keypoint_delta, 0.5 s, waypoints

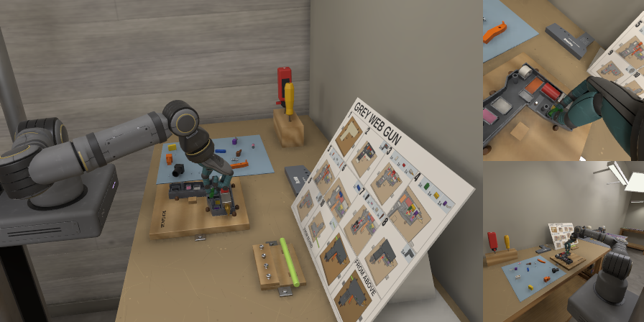R -95 477 872, -29 94 17, 95 27 13, 0, tips 13 29 105, 14 46 106, 6 37 57. Base. Camera 535, -2 42 91, 100 6 0

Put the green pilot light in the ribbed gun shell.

R500506502501501497501501497t501505498i501494498m500500500 B500500500
